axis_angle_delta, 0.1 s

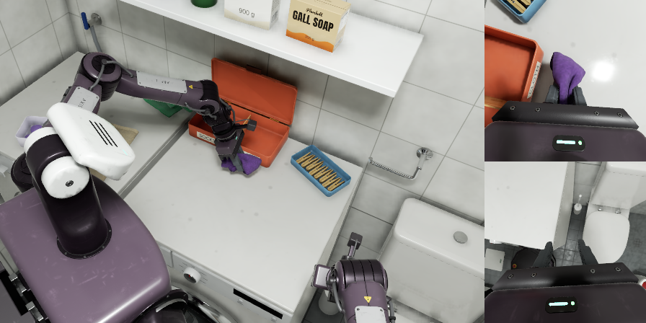R 480 -228 161, 35 27 -90, 57 -82 -2, 50. L 617 240 61, 21 -34 -91, -84 -54 0, 22. Base. Camera -32 -420 1118, 47 47 -75, 75 -66 5

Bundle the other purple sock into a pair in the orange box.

right position: 0.0 0.0 0.0
left position: 0.5 1.5 3.6; rotation: 0.19 0.21 0.96 5.2; gripper: 2.2
base: 0.0 0.0 0.0
